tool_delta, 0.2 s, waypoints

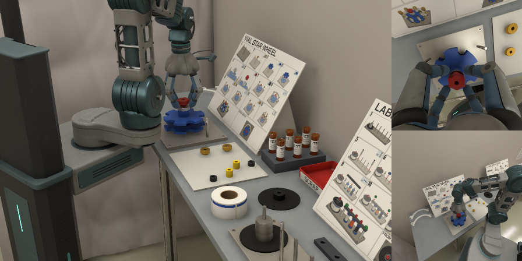R -59 571 1559, 0 100 0, -65 0 -76, 50, tips 0 -35 158, 35 0 157, 0 35 158, -35 0 158. Base. Camera 687, -1 40 92, 100 4 0

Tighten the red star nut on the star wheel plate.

R500500500500500501490t500505500i496500500m500494500r505500500
